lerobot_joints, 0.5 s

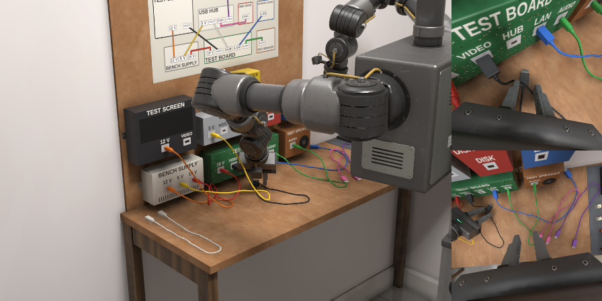R joints 123 37 -118 136 -69 -2 10, 449 -253 216, 26 -2 -97, -9 -100 0, 26. L joints 89 1 -123 85 -25 -15 -66, 571 -86 24, 32 -48 -82, -84 -55 -1, 30. Torso joints 729. Base. Camera -485 1359 780, 59 -73 -35, -78 -62 -2
{"right_j1.pos": 122.6, "right_j2.pos": 36.8, "right_j3.pos": -117.8, "right_j4.pos": 135.8, "right_j5.pos": -69.3, "right_j6.pos": -1.9, "right_j7.pos": 10.5, "right_grip.pos": 23, "left_j1.pos": 88.6, "left_j2.pos": 1.3, "left_j3.pos": -123.4, "left_j4.pos": 85.0, "left_j5.pos": -25.1, "left_j6.pos": -14.6, "left_j7.pos": -66.1, "left_grip.pos": 27, "t1.pos": 729.4, "forward.pos": 0.0, "left.pos": 0.0, "turn_left.pos": 0.0}

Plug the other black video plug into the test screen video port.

{"right_j1.pos": 122.4, "right_j2.pos": 36.8, "right_j3.pos": -117.8, "right_j4.pos": 135.7, "right_j5.pos": -69.3, "right_j6.pos": -2.0, "right_j7.pos": 10.4, "right_grip.pos": 23, "left_j1.pos": 88.6, "left_j2.pos": 0.8, "left_j3.pos": -124.3, "left_j4.pos": 84.8, "left_j5.pos": -24.3, "left_j6.pos": -14.6, "left_j7.pos": -65.8, "left_grip.pos": 14, "t1.pos": 730.0, "forward.pos": 0.1, "left.pos": 0.0, "turn_left.pos": 0.0}
